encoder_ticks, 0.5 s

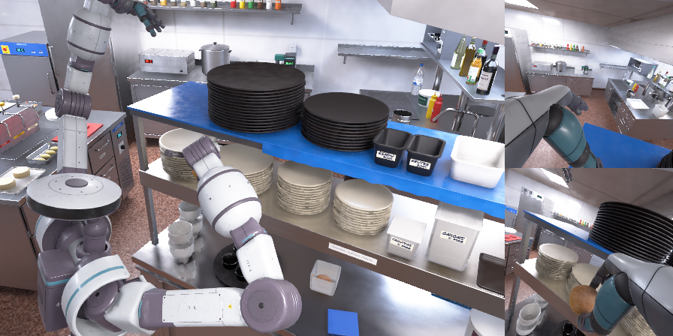R joints 131 53 -65 125 102 -67 49, 446 -20 656, 12 36 -92, 73 60 33, 29, tips 21 23 153, 22 92 155, 9 54 91. L joints 168 46 -89 52 79 -106 64, 552 530 1026, 52 -37 -77, -59 -81 -1, 119, tips 21 14 152, 30 -130 154, 6 -130 154. Torso joints 541. Camera -107 -1055 1327, 51 70 -49, 81 -58 1
3535,2649,1308,3475,3209,1287,2607,29,21,23,153,22,92,155,9,54,91,3964,2575,1040,2636,2945,846,2781,119,21,14,152,30,-130,154,6,-130,154,541

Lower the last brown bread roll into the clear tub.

3414,2788,1280,3557,3126,1364,2495,28,21,25,153,22,91,155,9,54,90,3960,2576,1039,2638,2945,846,2782,119,21,14,152,30,-130,154,6,-130,154,541
